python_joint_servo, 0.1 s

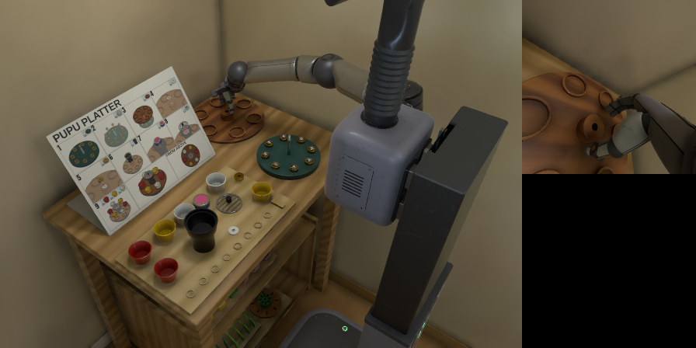R joints 77 33 85 48 56 51 -119, 681 -285 60, 0 0 -100, 87 -50 0, 60, tips 12 3 105, 20 76 105, 5 75 105, -9 34 55. Torso joints 808. Base. Camera -200 704 975, 44 -59 -68, -80 -60 0
arm.servo_j([1.337, 0.584, 1.486, 0.833, 0.985, 0.883, -2.078])
arm.gripper.move(0.060)
arm.move_thumb(0.012, 0.003, 0.105)
arm.move_index(0.020, 0.076, 0.105)
arm.move_middle(0.005, 0.075, 0.105)
arm.move_ring(-0.009, 0.034, 0.055)
torso.move(0.808)
base.move(0.000, 0.000, 0.000)

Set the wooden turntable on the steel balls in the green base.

arm.servo_j([1.301, 0.537, 1.481, 0.753, 0.989, 0.835, -2.086])
arm.gripper.move(0.051)
arm.move_thumb(0.013, 0.007, 0.105)
arm.move_index(0.019, 0.071, 0.105)
arm.move_middle(0.005, 0.070, 0.105)
